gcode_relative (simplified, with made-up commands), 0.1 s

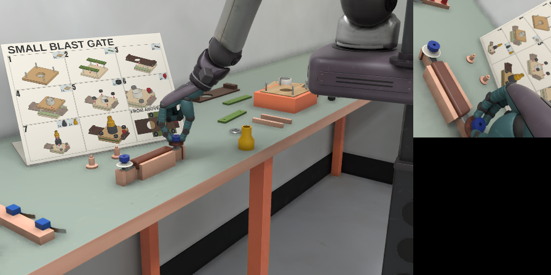R 446 184 63, 0 0 -100, 95 30 0, 13, tips 16 33 124, 24 62 125, 6 61 125, -10 40 64, -21 39 58. Base. Camera -133 1173 448, 43 -84 -32, -89 -45 0

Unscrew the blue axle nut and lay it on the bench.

G91 G1 X-0.3 Y-0.5 Z0.6 A-0.1 B0.0 C8.0 S0.0
M100 (thumb) 0.4 1.2 -0.4
M100 (middle) -0.5 -1.2 -1.1
M100 (ring) 0.0 0.0 -2.0
M100 (little) 0.4 -1.0 -1.2
